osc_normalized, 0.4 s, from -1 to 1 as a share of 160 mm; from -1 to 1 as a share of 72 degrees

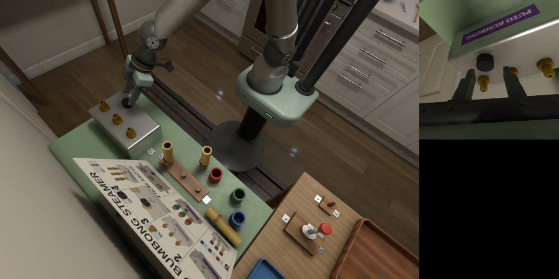R 554 -242 139, 46 -16 -88, 33 94 0, 46. Camera 759 230 713, -42 -26 -87, -68 73 11

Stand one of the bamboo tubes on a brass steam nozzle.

[-0.017, 0.465, 0.156, 0.000, -0.002, 0.064, 0.08]
